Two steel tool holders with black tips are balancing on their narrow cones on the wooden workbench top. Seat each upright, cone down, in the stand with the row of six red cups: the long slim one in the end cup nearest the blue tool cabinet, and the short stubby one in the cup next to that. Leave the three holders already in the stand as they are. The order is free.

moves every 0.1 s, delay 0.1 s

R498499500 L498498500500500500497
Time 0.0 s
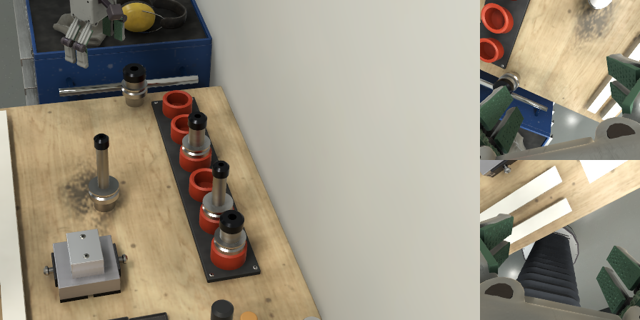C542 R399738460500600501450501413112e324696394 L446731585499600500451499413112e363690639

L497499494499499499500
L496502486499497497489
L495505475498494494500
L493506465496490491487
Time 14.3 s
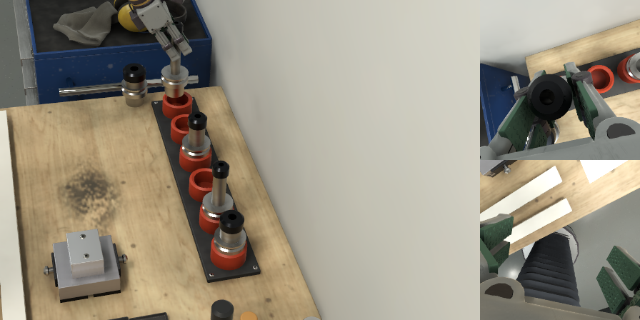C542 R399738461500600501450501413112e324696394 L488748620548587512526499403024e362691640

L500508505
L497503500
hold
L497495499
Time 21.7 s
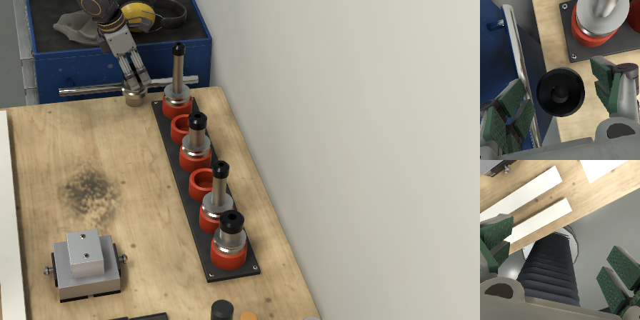C542 R399738461500600501450501413112e324696394 L462777633532594512535500406084e352682642

hold
hold
L499497500500500500460
L499498500500500500460
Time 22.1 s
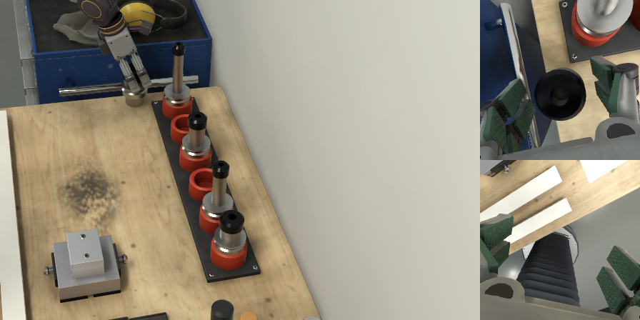C542 R399738460500600501450501413112e324696394 L462778633532594512535500406084e352683642

L499498499500500500460
L498498499500500500460
L498497499500500500460
L498497499500500500490
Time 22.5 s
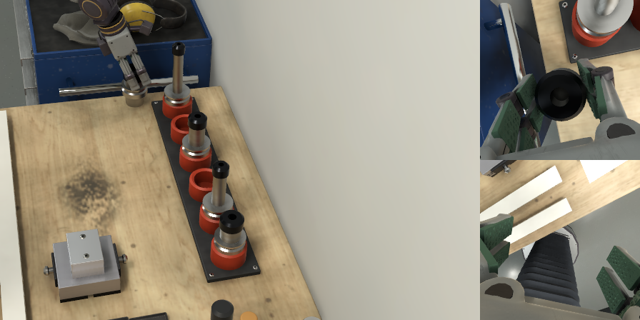C542 R399738461500600501450501413112e324696394 L462778633532594512535500406055e352683642

L498497499500500500490
L498497499500500500490
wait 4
L499491499
L499484497
L500472492
L500463485
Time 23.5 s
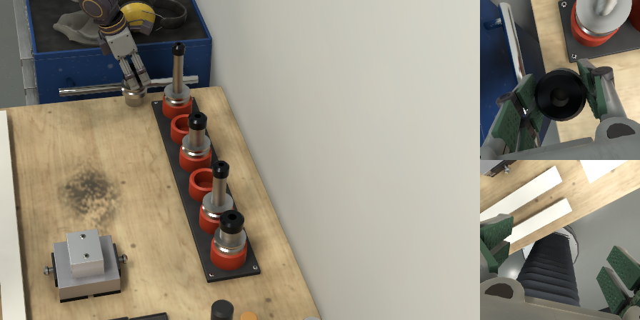C542 R399738461500600501450501413112e324696394 L462777632531594512535500406055e352683642

L501456474500501499500
L504457465500502499500
L509461459500502499500
L513468457500502499500
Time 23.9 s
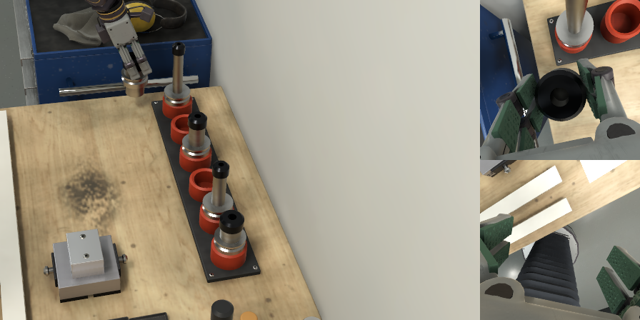C542 R399738460500600501450501413112e324696393 L463762623532594512534500406055e351681642

L519473457500503499500
L522478460500503499500
L522484470
L519491481499501499500
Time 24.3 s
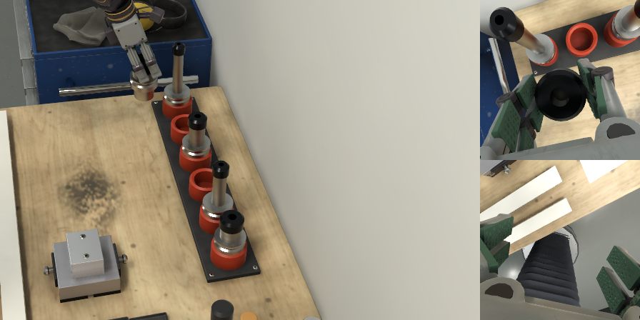C542 R399738461500600501450501413112e324696394 L472753605532594511530501405055e361689640

L518493487
L517493488500501499500
L519496492500501499500
L522502497
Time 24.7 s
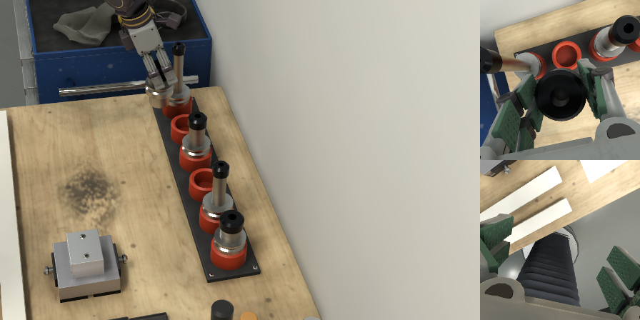C542 R399738461500600501450501413112e324696394 L481751598532594510529501404055e371704637

L525506500500501499500
L523511501500502500500
L518513503
L510512504
